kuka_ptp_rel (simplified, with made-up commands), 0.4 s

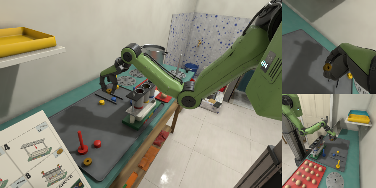R joints 25 5 97 -86 7, 601 -196 161, 0 0 -100, 99 -13 0, 22, tips 15 28 124, 24 64 125, 6 65 125, -10 43 56. Torso joints 800. Base. Camera 296 344 545, 22 -81 -55, -95 -31 7

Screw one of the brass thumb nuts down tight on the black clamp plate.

PTP_REL {A1 -1.43, A2 -0.43, A3 12.02, A4 -10.42, A5 -0.55}
GRIP(7.2)
